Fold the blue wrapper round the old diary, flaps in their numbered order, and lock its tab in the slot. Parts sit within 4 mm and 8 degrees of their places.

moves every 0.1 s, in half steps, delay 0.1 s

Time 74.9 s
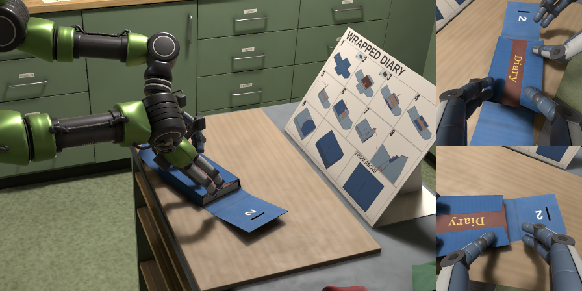C532 R496682506554582517559477423045t500466646i512529647m488529646e400618446 L484684536548581466432510427050t500534645i512467646m488466647e386618557

R535480422511464491500t500503499 Lm500502500
R542494415513458488500t500504499 Lt500500501
R544502412513454488500
R546506413513454488500 Lm500503500
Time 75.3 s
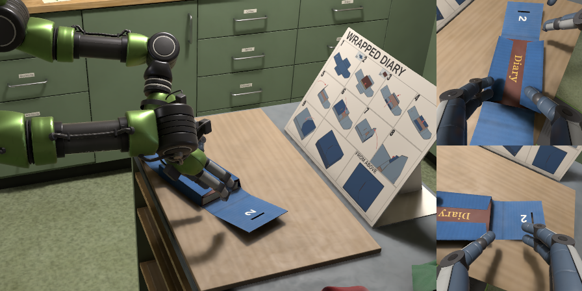C532 R501678495554579531571477433043t500468646i512529647m488529646e400618448 L484684536548581466432510427050t500534645i512467646m488466646e386618557

R546510413513454488500
R546514416513458490500 Lt500501500
R543532429509466492500 Lm500503500
R537548448507478495500
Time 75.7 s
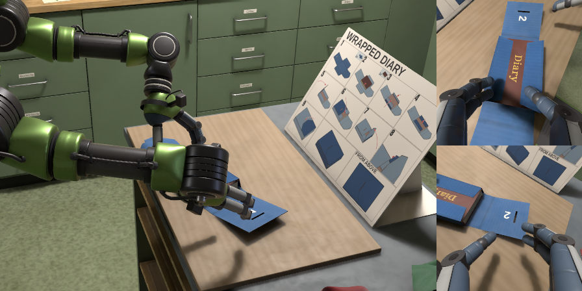C532 R509679481548571551585477452042t500470645i512529647m488529646e413618449 L484684537548581466432509427050t500534646i512467646m488466646e386618557

R526556470
R516548485
R505532494
Lm500503500
